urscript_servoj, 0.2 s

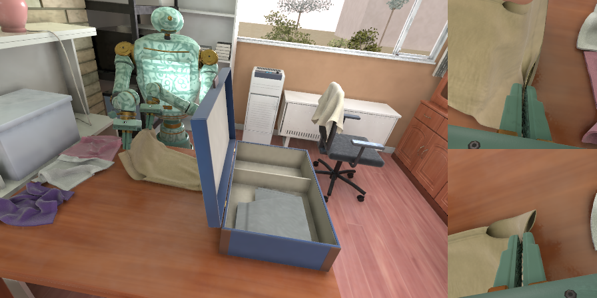R joints 53 -1 -30 77 45 -112 -102, 641 -87 138, 47 0 -88, -19 -98 -11, 4. L joints 45 3 -69 113 48 -136 -71, 436 -42 136, 66 -4 -75, -16 -98 -9, 4. Torso joints 320. Base. Camera 1538 280 709, -85 6 -52, 2 100 9
servoj([0.9296, -0.0093, -0.5187, 1.3368, 0.7799, -1.9536, -1.7799]) # right
rq_move(245) # right
servoj([0.7798, 0.0475, -1.2120, 1.9737, 0.8388, -2.3658, -1.2415]) # left
rq_move(246) # left
set_torso([0.320])
set_base([0.000, 0.000, 0.0000])

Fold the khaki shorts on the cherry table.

servoj([0.9336, -0.0135, -0.5227, 1.3279, 0.7755, -1.9506, -1.7791]) # right
rq_move(242) # right
servoj([0.7800, 0.0547, -1.2104, 1.9791, 0.8396, -2.3608, -1.2430]) # left
rq_move(255) # left
set_base([0.001, 0.003, 0.0029])
